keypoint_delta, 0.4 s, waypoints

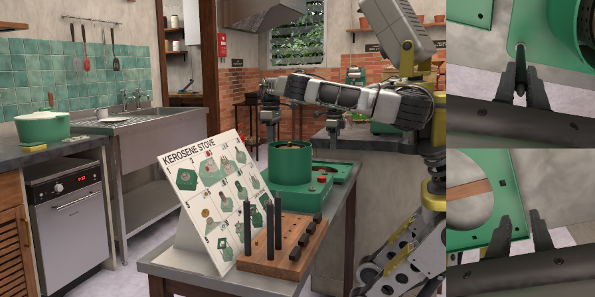R 468 340 1635, 0 100 0, 45 0 89, 26. L 172 270 1426, 0 100 0, -44 0 -90, 15. Base. Camera 1207, -1 20 98, 100 4 0

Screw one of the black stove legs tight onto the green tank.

R500500500 L500500500496500527504500473
